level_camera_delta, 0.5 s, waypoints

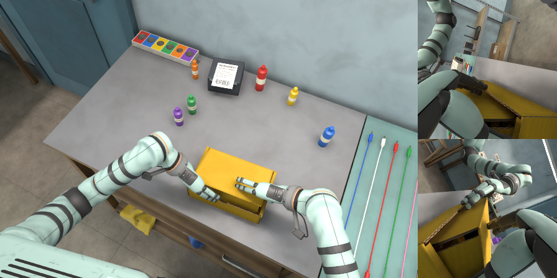R 117 799 311, -27 86 43, -88 -40 25, 81, tips 13 -9 103, 20 87 105, 3 89 105. L -24 820 329, 32 92 23, -69 7 72, 81, tips 20 13 102, 18 -89 104, 3 -91 105. Base. Camera 903, -1 86 51, 100 1 0

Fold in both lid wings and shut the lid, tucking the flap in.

R499503500500499500490t500505501i501498500 L501499501499500500493t497488503i500500500m498505500 B500500500
